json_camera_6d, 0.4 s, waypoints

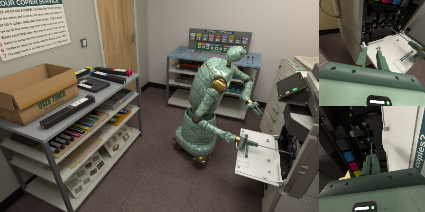R 747 299 1527, 91 22 -34, -2 86 51, 4. L 897 69 1771, 42 73 -55, -89 22 -39, 28. Base. Camera 1629, 0 -86 -50
{"right": {"position": [0.747, 0.299, 1.527], "rotation": [-0.403, 0.464, -0.789, -0.019, 0.858, 0.514], "gripper": 0.004}, "left": {"position": [0.897, 0.069, 1.771], "rotation": [0.158, -0.650, -0.743, -0.895, 0.224, -0.386], "gripper": 0.028}, "base": [0.000, 0.000, 0.000]}

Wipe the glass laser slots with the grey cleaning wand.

{"right": {"position": [0.784, 0.309, 1.514], "rotation": [-0.403, 0.464, -0.789, -0.047, 0.851, 0.524], "gripper": 0.000}, "left": {"position": [0.897, 0.069, 1.771], "rotation": [0.158, -0.650, -0.743, -0.895, 0.224, -0.386], "gripper": 0.028}, "base": [0.000, 0.000, 0.001]}
